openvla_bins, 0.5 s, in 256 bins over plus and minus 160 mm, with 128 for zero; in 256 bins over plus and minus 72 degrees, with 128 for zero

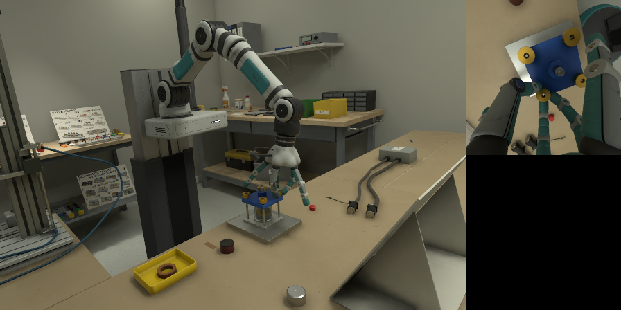R 141 113 934, -8 96 26, 53 -17 83, 20, tips 0 -19 147, 100 -33 140, 11 14 146, -10 14 146, -100 -32 139. Camera 465, -8 -97 -25

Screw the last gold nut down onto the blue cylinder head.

127 128 129 119 224 153 8 128 128 128 123 130 132 128 128 128 125 127 128 134 130 131
